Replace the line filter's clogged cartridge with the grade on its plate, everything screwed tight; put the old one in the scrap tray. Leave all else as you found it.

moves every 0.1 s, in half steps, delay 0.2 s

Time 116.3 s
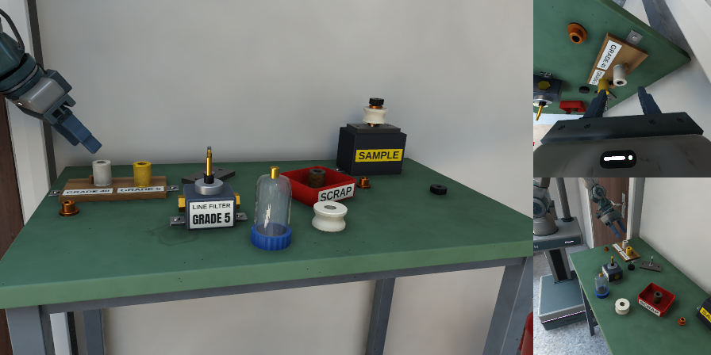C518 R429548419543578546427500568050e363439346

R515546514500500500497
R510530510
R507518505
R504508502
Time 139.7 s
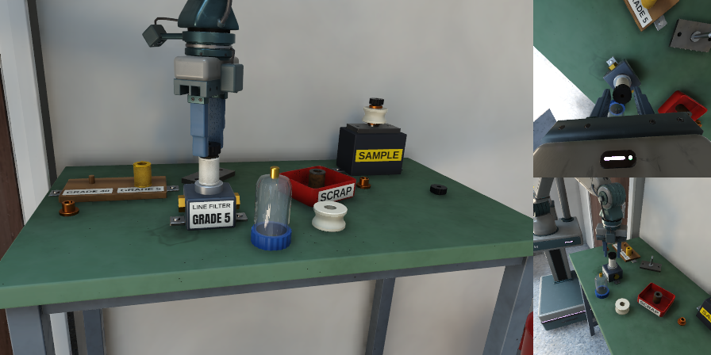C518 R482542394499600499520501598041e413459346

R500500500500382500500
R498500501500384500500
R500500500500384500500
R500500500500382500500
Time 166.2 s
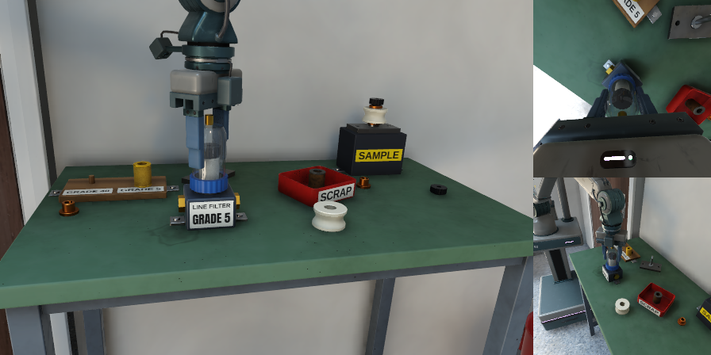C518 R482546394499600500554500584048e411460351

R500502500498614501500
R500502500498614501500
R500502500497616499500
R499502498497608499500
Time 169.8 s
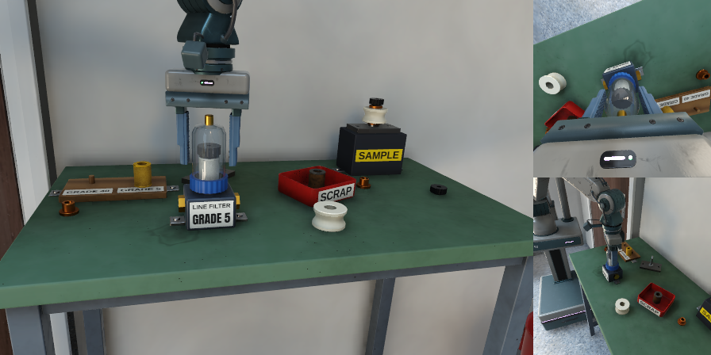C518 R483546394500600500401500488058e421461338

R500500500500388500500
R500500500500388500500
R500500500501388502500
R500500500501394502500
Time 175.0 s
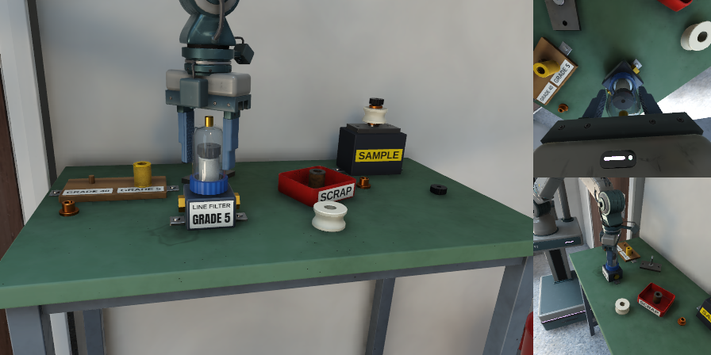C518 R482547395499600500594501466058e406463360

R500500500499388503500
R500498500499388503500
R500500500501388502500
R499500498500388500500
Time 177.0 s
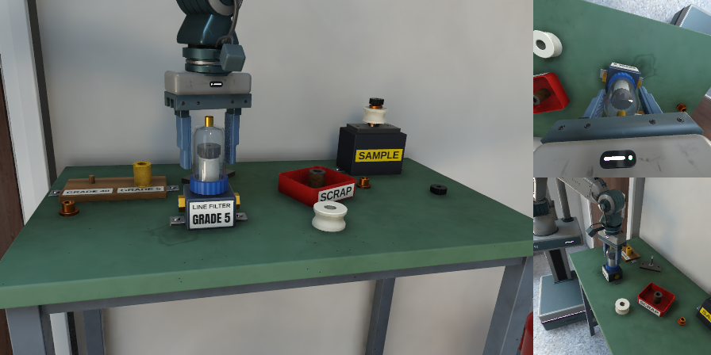C518 R483547394499600500420499440058e423462336

R500500500500388500500
R500500500500394500500
R500500500500420500500
R500500500501450502460
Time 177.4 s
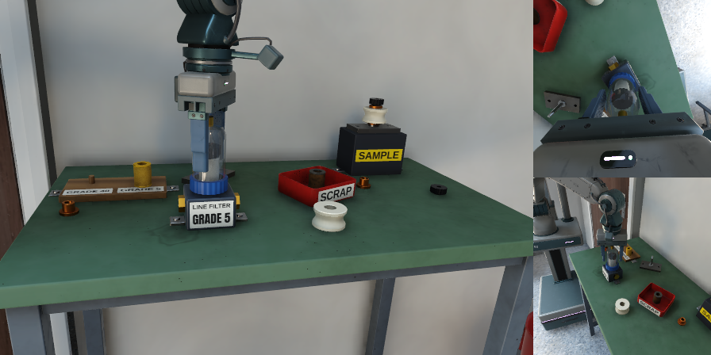C518 R483547394499600499489499401058e427465331

R500500500501476502460
R498500501500492500460
R498500501500500500490
R500500500500502500490
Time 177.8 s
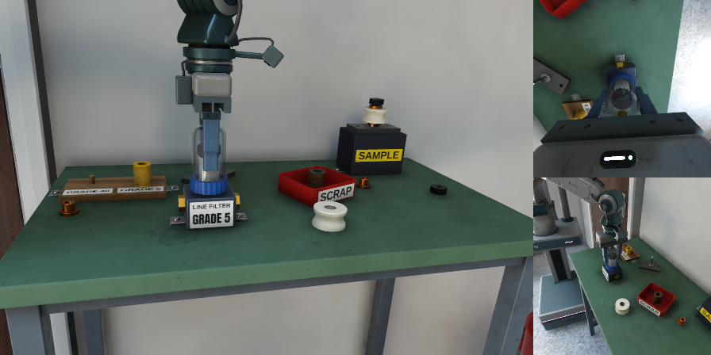C518 R483547394499600499522499402048e429466329

R500500500500502500490
hold
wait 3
R498500501500546500500
R498500501500594500500
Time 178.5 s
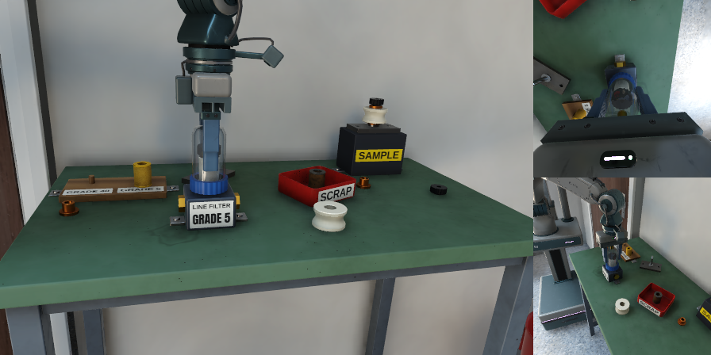C518 R483547394499600499521499402048e429466329

R498500501500614500500
R500500500500614500500
R500500500499614498500
R500500500499614498500
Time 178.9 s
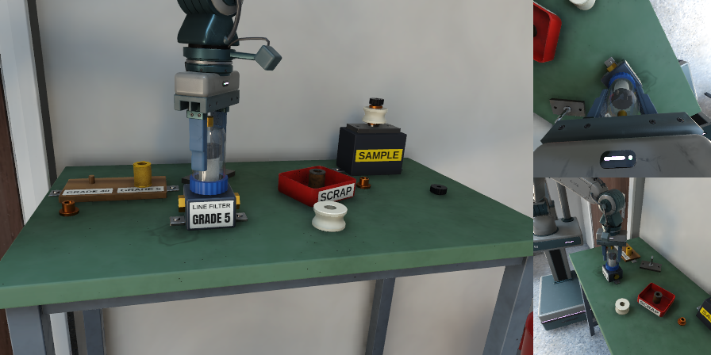C518 R483547394499600500458499409048e426464332

R500500500499614498500
R500500500499616498500
R500500500497616499500
R499500498497614499500
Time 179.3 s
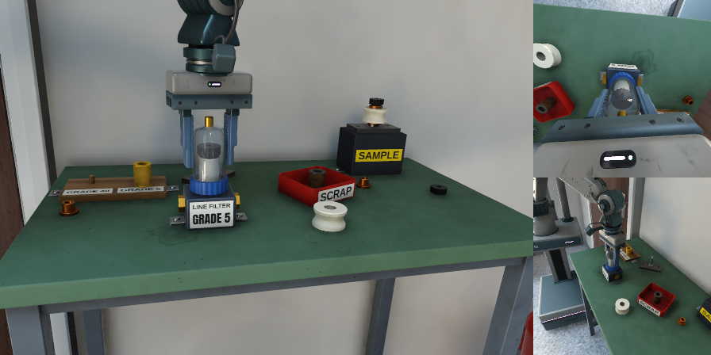C518 R483547394499600500404499471048e422462336

R499500498497614499500
R497500499497614499500
R497500499497614499500
R497500499498616501500
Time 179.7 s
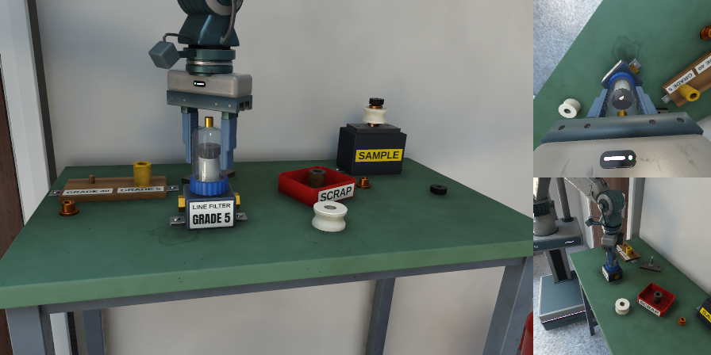C518 R483547394499600501415499552048e418461341

R497500499498616501500
R497500499498614501500
R497500499498614501500
R497500499498614501500
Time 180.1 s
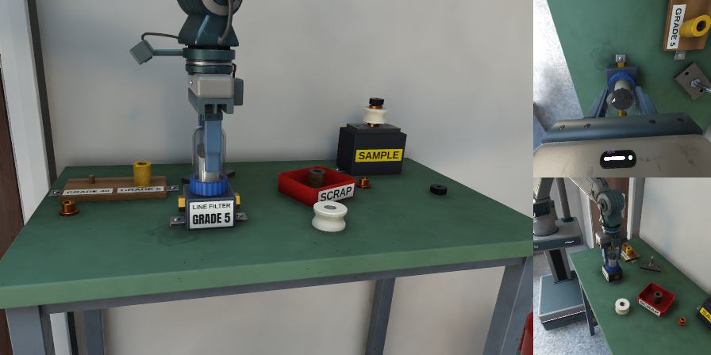C518 R483547394500600501483499599048e415460346

R497500499498616501500
R497500499498616501500
R497500499498614501500
R497500499498614501500
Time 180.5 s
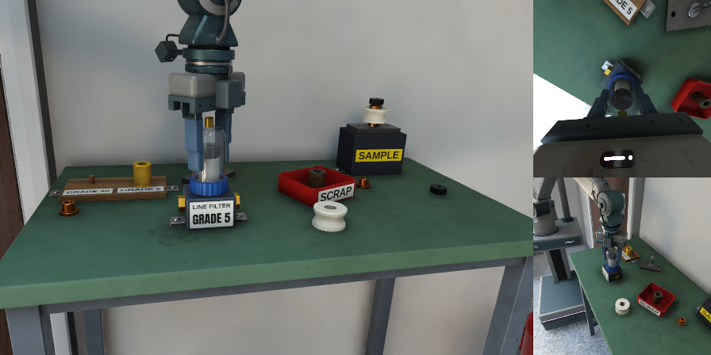C518 R483547394500600500563500578048e411460351

R498500501498614501500
R498500501498614501500
R498500501500616500500
R498500501500608500500
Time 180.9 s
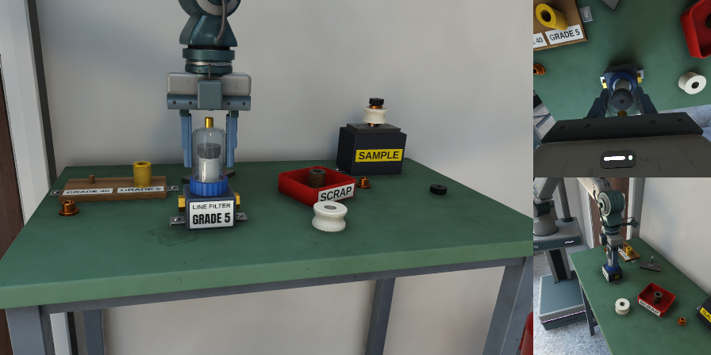C518 R483547394500600500600500505048e408461356

R498500501500568500500
hold
hold
hold
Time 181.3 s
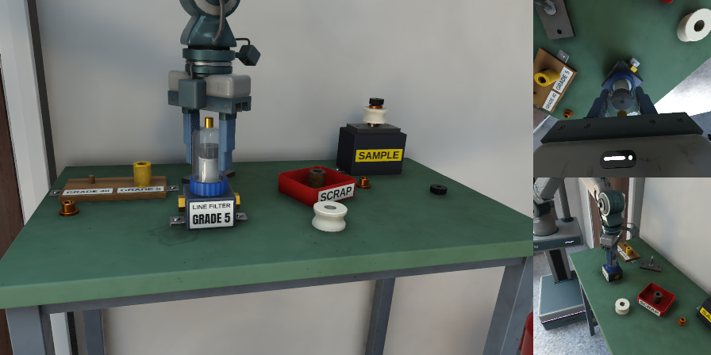C518 R482547394499600500584500446048e405463360

R498500501500500500510
hold
hold
hold
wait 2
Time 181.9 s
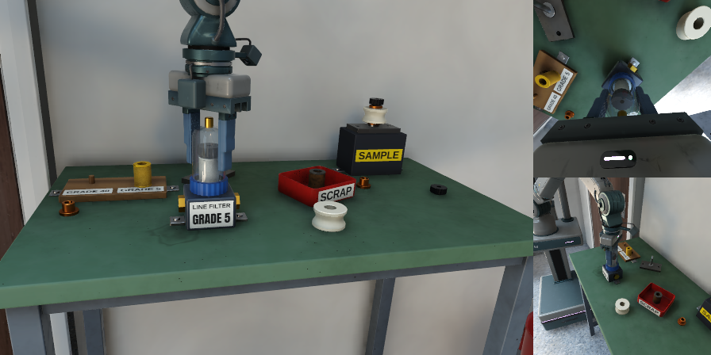C518 R482547394499600500584500445048e405463361

hold
hold
R502498499500474500500
R502500499500428500500
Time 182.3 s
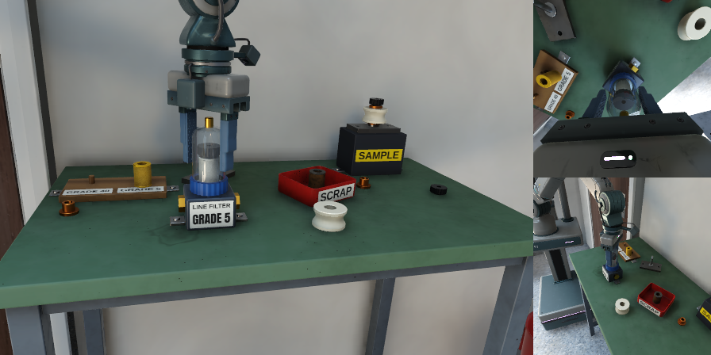C518 R482547395499600500584500446058e405463361

R501500497501394502500
R499500498499384503500
R500500500500384500500
R498500501500384500500
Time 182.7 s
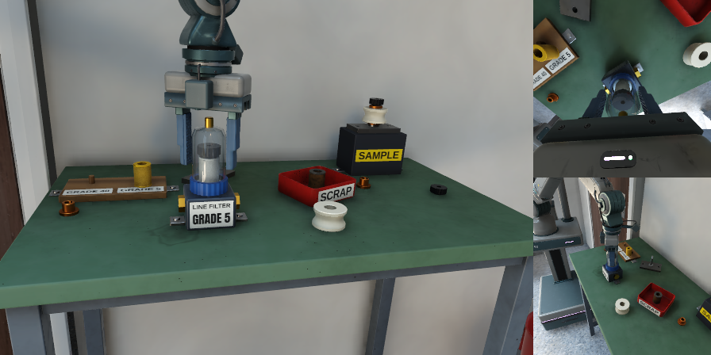C518 R482547394499600500599501488058e407462358

R500498500501384502500
R500500500501384502500
R502500499500382500500
R500500500500382500500
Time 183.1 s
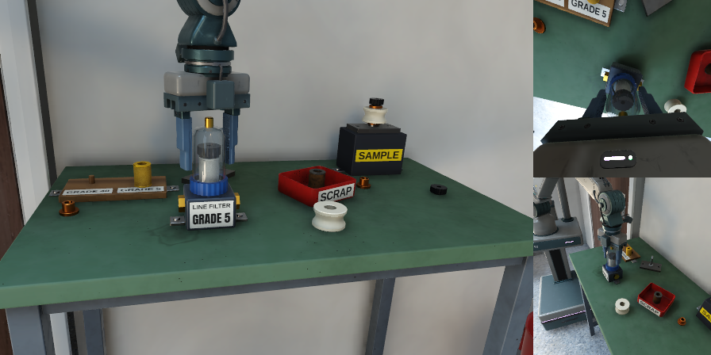C518 R482547394499600500574501567058e410461352

R500500500501384502500
R500500500501384502500
R499500498500384500500
R499500498500384500500
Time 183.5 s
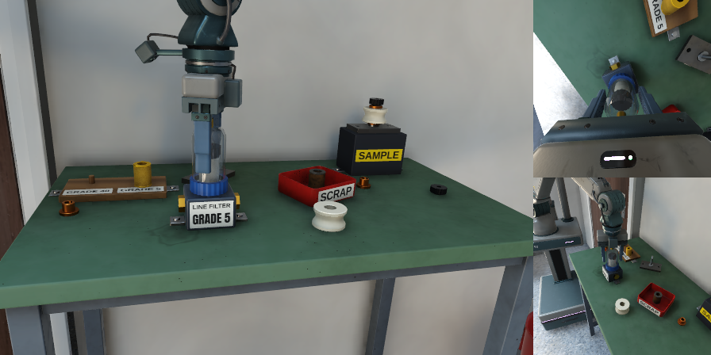C518 R482547394499600500497500600058e414460347

R500500500500402500500
R500500500500432500500
R498500501500464500460
R500500500500486500460
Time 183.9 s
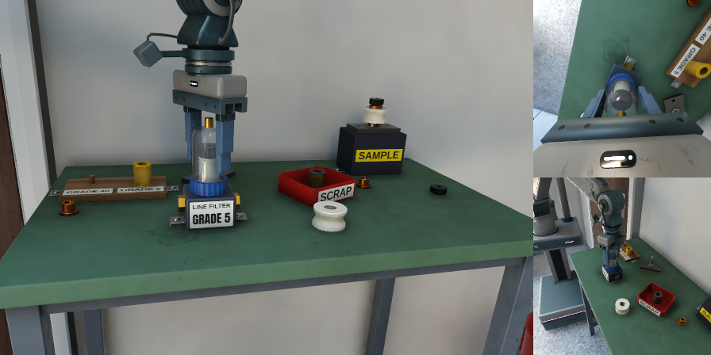C518 R483547394499600500426500567058e417461342

R502500499500498500460
R498500501500500500490
R498500501500500500490
R498500501500500500490
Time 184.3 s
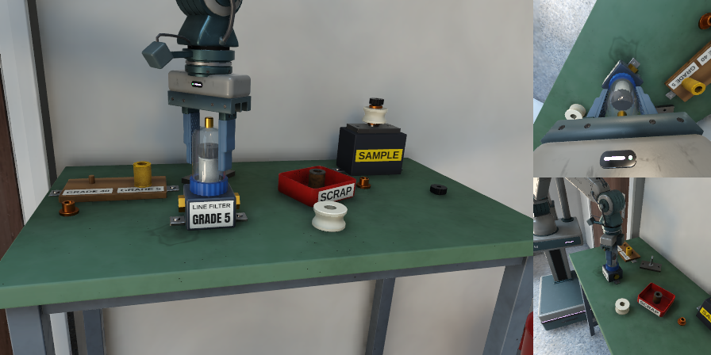C518 R483547394500600500416500554048e418461342

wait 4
R498500501500550500500
R498500501500598500500
R498500501500618500500
R500500500500618500500
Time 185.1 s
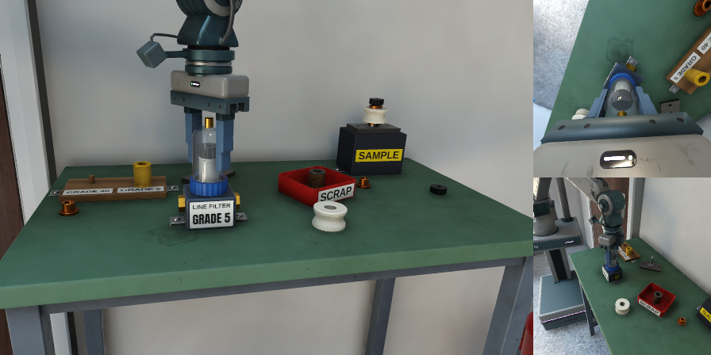C518 R483547394500600500431500572048e417460342

R500500500500618500500
R500500500500618500500
R500500500500618500500
R500500500499618498500
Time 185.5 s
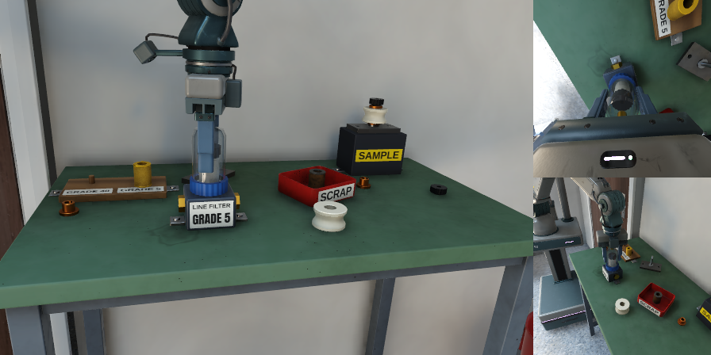C518 R482547394499600500510500599048e414460347

R500500500499620498500
R500500500499616498500
R499500498499596498500
R499500498499574498500
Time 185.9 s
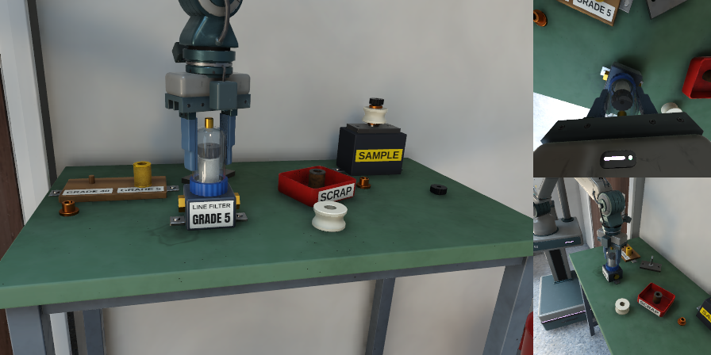C518 R482547394499600500583501556048e411461353

R499500498499554498500
R499500498497536499500
R499500498497520499500
hold
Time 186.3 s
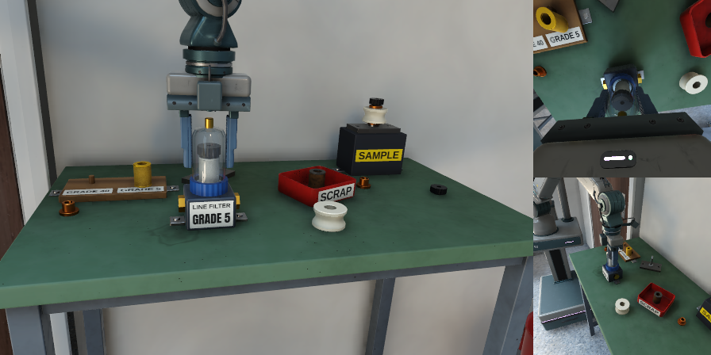C518 R482547395499600500599501511049e408461356

hold
R499500498500500500500
hold
hold
hold
R500500500
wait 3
R499500498500500500522
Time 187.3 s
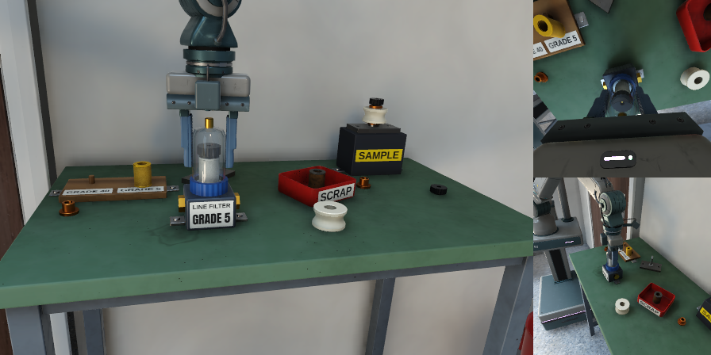C518 R482547395499600500600501507048e408462357

hold
hold
hold
R500498500500500500505
R500486500500484500500
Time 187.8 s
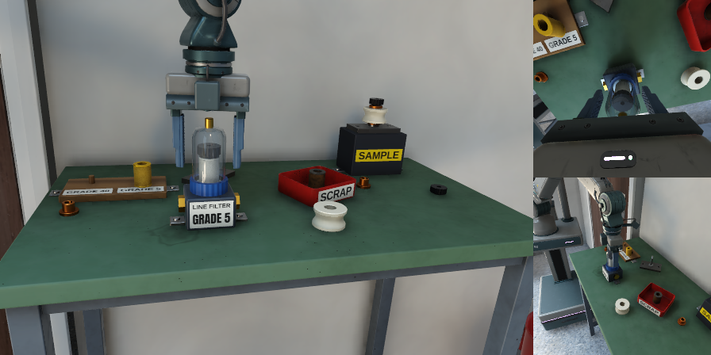C518 R482547395499600499600501507070e408462357

R501466497500452500506
R500450496500422500500
R501440497501406502507
R499438498501398502500
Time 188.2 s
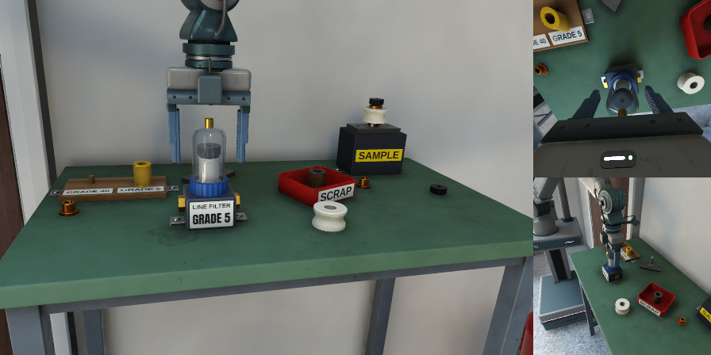C518 R482544395499600499597501523081e408461355

R495438496500396500505
R493446492499406494500
R494456494501422481504
R494468494503434469500
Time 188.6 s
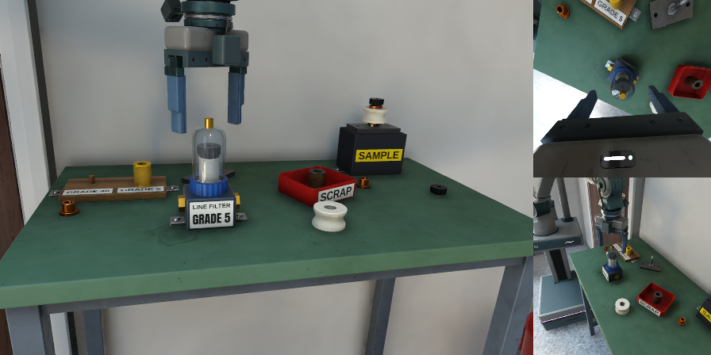C518 R482531394500600500557500582093e408457349

R494470494504440459505
R494472494505444456500
R493474495507444455504
R490474494507444455500
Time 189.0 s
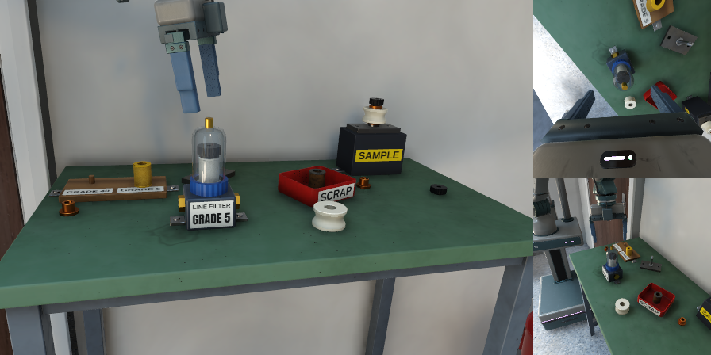C518 R481523392520598505508493599102e399447340

R489472493507446455504
R487472494508450457500
R488476495506454462500
R493482495504468475500
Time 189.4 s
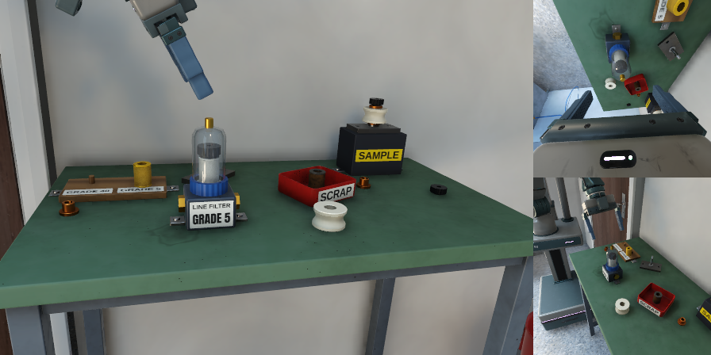C518 R479518391546586523465493593110e386438329

R499492498502486487500
hold
hold
hold
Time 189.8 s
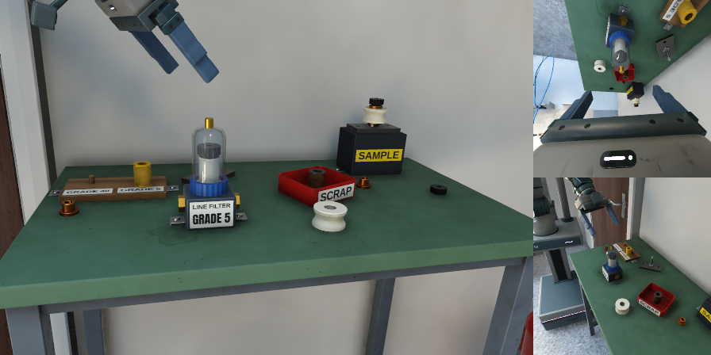C518 R477514390555575538443500582110e380435321

hold
hold
hold
hold
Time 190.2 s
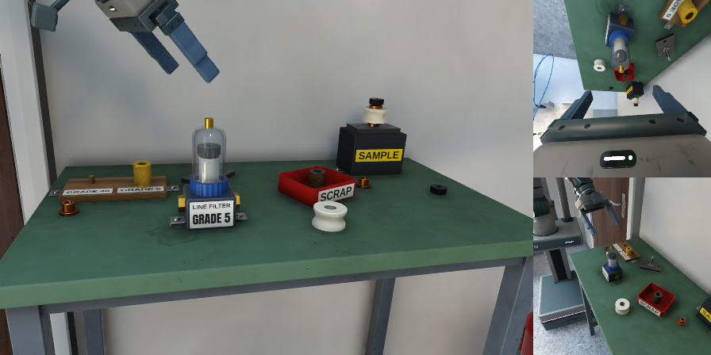C518 R477514391555575538443500582110e380435321

hold
hold
hold
hold
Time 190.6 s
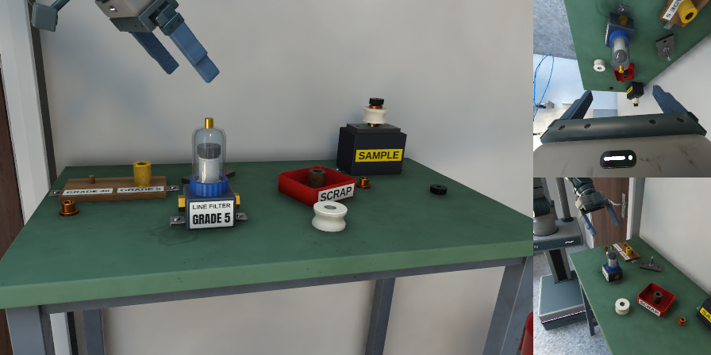C518 R477514391555575538443500582110e380435321

done
